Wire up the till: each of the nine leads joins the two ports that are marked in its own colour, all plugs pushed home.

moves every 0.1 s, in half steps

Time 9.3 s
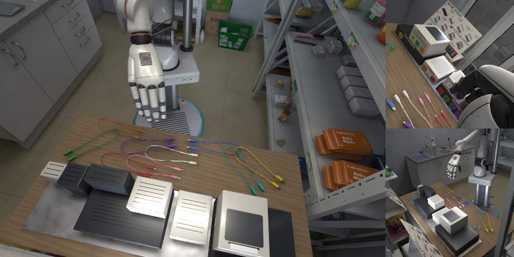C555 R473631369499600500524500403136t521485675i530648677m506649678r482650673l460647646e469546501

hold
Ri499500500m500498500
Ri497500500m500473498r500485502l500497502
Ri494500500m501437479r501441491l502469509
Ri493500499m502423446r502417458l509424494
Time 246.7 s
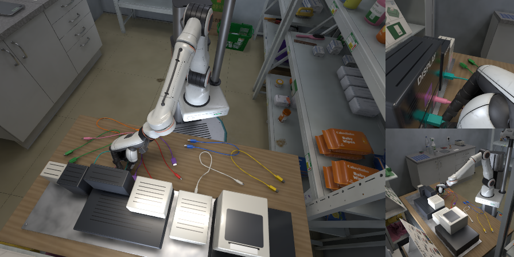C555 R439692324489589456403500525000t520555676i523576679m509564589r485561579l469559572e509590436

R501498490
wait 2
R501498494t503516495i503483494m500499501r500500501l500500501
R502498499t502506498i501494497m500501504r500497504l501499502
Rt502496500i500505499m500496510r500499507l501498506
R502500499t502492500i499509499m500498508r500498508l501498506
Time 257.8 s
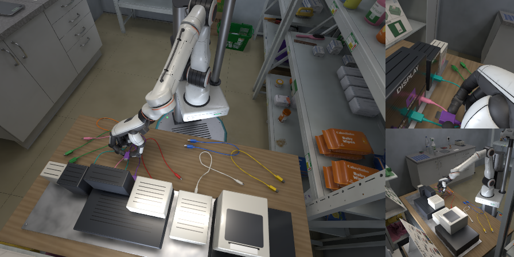C555 R441679334496592461402505521005t524548654i525584657m509564589r486561579l469559572e514587450

R469494465499508503500
R490498478
R499498491t503523488i505477486m500500499
Rt502519491i504481489
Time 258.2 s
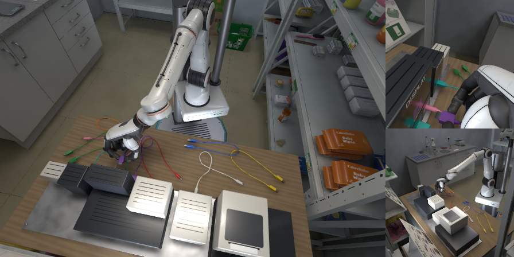C555 R439678330495592461403504523005t524548654i525584657m509564588r486561579l469559572e511588444

Rt501515493i503485492m500501498r499501498l500501499
R501500502t501512495i502487494m500501499r499501499
hold
R499500498i503487493m500499501r500500501l501499501
R497498485
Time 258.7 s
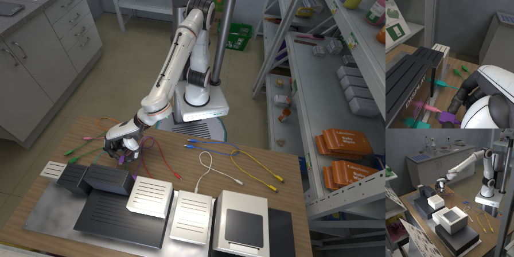C555 R439679330494592461403504523006t524548654i525584657m509565587r485562578l468560571e511588444

R496498469502502499500
R495496460503504501500
R493498461503502501500t502514494i502486493m500500501
R496498479t502516493i502483491
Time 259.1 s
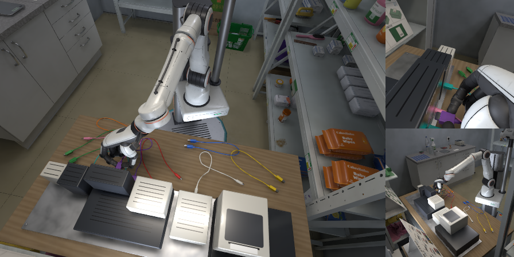C555 R438678322494593463403503524005t524548654i526584657m509564588r486562579l469559572e509590436

R498498494t502519491i503481489
hold
Rt502514493i503485492m500501498r500501499l500501499
Rt502512495i502487494m500501499r500500499
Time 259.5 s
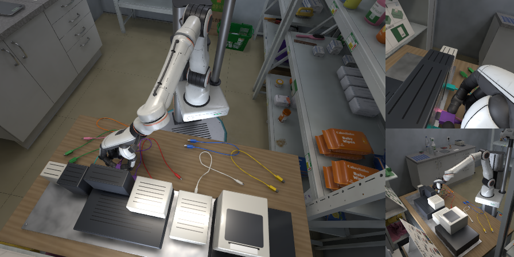C555 R437678321494593463403503524005t524548654i526584657m509564588r486562579l468560572e509590435

Ri502487493l501500500
R499498503500502500500m500499501
R498498501
R499498498
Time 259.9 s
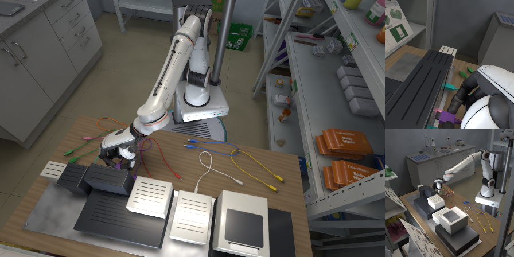C555 R437678321494593463403503525005t524548654i526584657m509564588r486562579l469560571e509590435

R498498497
R499498496
R499498496
R499498496t502515493i503484492r500500501l500500501
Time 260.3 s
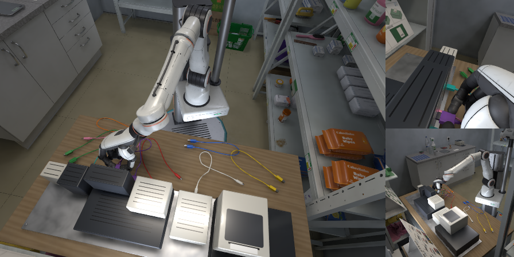C555 R437678321494593463403503525005t524548654i525584657m509564588r486562579l469560571e508591434

Rt502518492i503482490
R499500496t503520490i504480488
Rt504523489i505477487
Rt504526487i505475485
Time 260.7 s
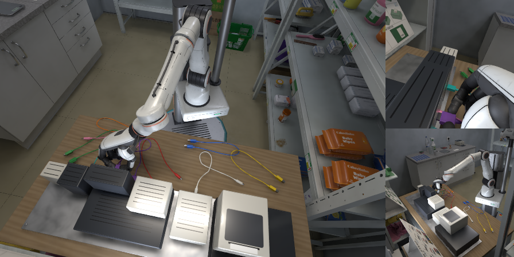C555 R437678320493593463403503525005t523548654i525584657m509564588r486561580l468560572e508591434

Rt505527486i506474483
hold
hold
hold
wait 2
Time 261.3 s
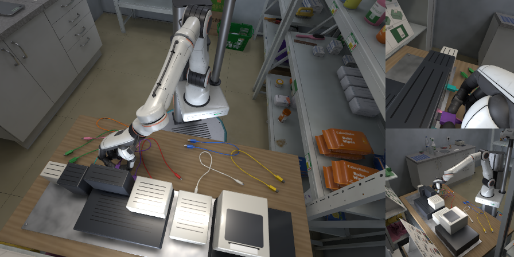C555 R437678320493593463403503525005t523548654i525584657m509564588r486561580l468560572e508591434

R501500494500504500500
R502500492499506498500
R502502489499506498500
R502500489500506500500
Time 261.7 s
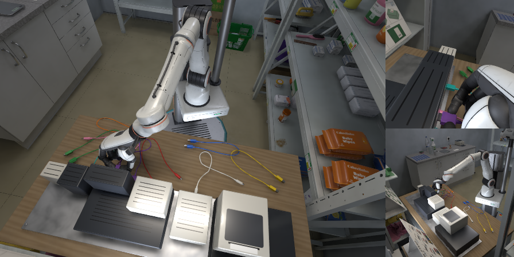C555 R437678320493592462404504529005t522548654i525584657m509564588r486561580l468560572e508591433

hold
R501500490
hold
hold
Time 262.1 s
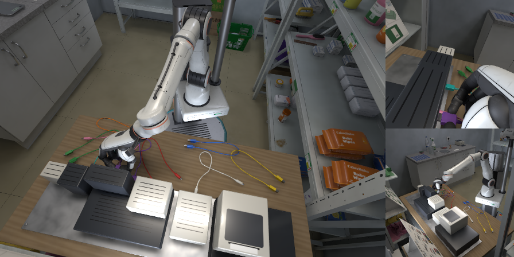C555 R437678320492592462405504531005t521548654i525584657m509564588r486561580l468560572e508591432

R499500488498500494500
R500500486498502487500
R498502487499502481500
R499500488499500484500
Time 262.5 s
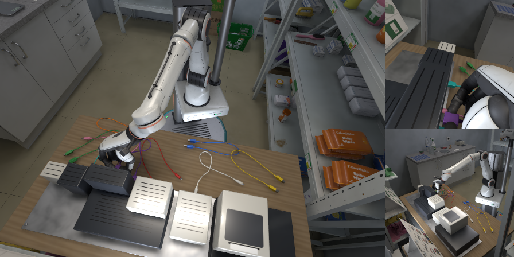C555 R437678319498592462406512532004t520549653i525584657m509564588r486561580l468560572e507592431

R501498490502500503500
R503498491504500521500t510525488i506474484
R503498491503500519500
hold
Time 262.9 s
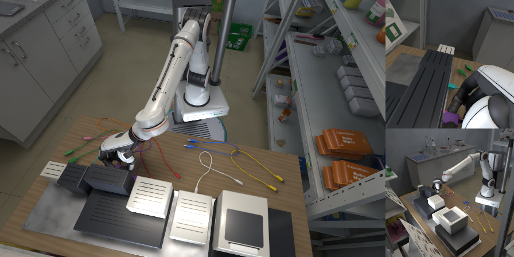C555 R437678319492593463406504533004t520549653i525584657m509564588r486561580l468560572e508592430

hold
hold
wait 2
R501500490
R501500490498498501500
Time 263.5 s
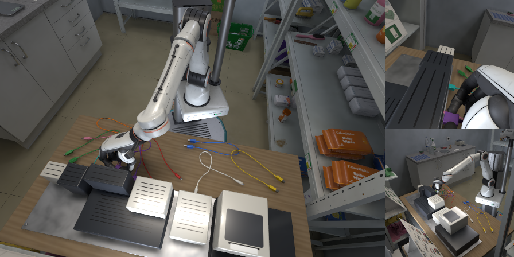C555 R437678318491593463406504533004t521549653i525584657m509564588r486561580l468560572e508592430

R499500488
R499500488497500499500
Rt507526487
hold
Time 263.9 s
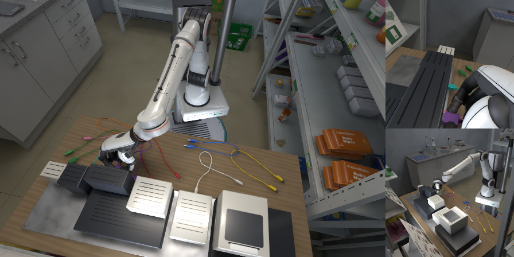C555 R437678318491592461406505533004t520549653i525584657m509564588r486561580l468560572e508592430

hold
R499498496t504513495i503486493
R500498500t501500500i500499500
R500500500t500499500i500501500
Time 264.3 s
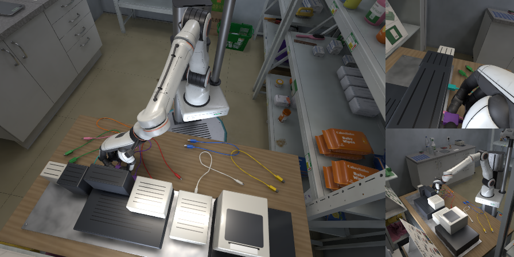C555 R437678318491592461406504533004t520549653i525584657m509564588r486561580l468560572e508592431

R500500500t501498500i500501500
R502502506503494501500t501498500i500502500
R503504512503490501500t501498500i500502500
R503504515503490501500t502495500i499506499m500499506r500497504l501497503
